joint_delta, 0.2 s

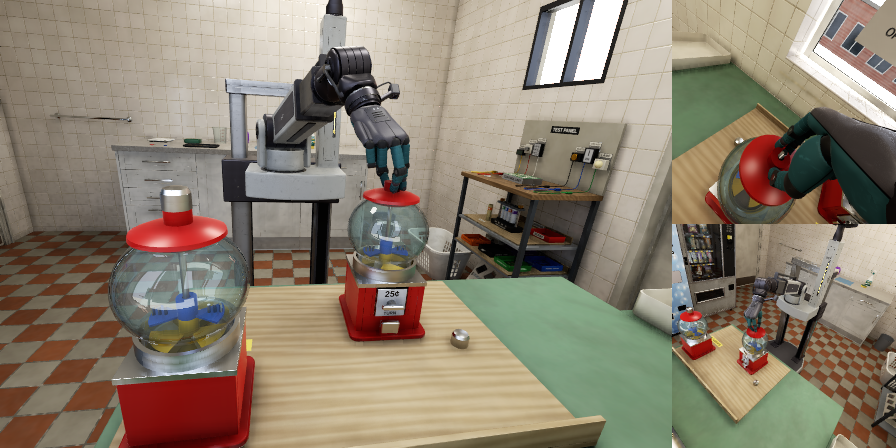R joints -11 105 85 10 -68 2, 680 185 292, -4 19 -98, 98 21 0, 26, tips 15 25 122, 24 65 123, 6 65 123, -8 28 65, -17 31 57. Torso joints 655. Base. Camera 1234 -17 401, -93 17 -32, 16 98 6

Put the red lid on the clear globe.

R500513504499487503512t500494500i500508499m500509500r499500503l500500502 B500500500
